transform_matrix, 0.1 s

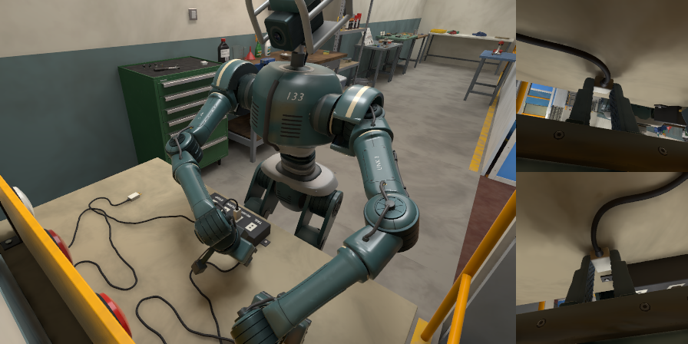R 366 104 23, -50 -2 -87, 5 -100 0, 21. L 405 286 24, -76 -7 -65, 9 -100 0, 21. Base. Camera 753 439 611, -67 -52 -53, -63 77 4
right matrix: 0.865 0.047 -0.499 0.366 0.040 -0.999 -0.024 0.104 -0.500 0.001 -0.866 0.023; gripper: 0.021
left matrix: 0.647 0.089 -0.757 0.405 0.057 -0.996 -0.069 0.286 -0.760 0.001 -0.650 0.024; gripper: 0.021
base: 0.000 0.000 0.000

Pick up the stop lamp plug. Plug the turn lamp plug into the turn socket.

right matrix: 0.883 0.082 -0.462 0.365 0.093 -0.996 0.000 0.099 -0.460 -0.043 -0.887 0.042; gripper: 0.000
left matrix: 0.677 0.045 -0.734 0.403 -0.002 -0.998 -0.063 0.283 -0.736 0.044 -0.676 0.038; gripper: 0.000
